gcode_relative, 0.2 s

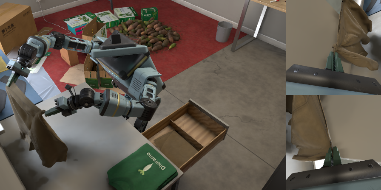R 745 -96 661, 79 31 -53, 54 7 84, 3. L 686 232 664, 76 -52 -40, -51 -7 -86, 3. Base. Camera 916 1144 1558, -50 -54 -68, -75 66 2

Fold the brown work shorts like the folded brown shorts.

T1 G91 G1 X-14.3 Y-2.1 Z-12.8 A-0.1 B1.3 C-0.3 S2.3
T2 G91 G1 X-14.5 Y-2.3 Z-13.0 A-0.1 B1.8 C0.2 S0.0
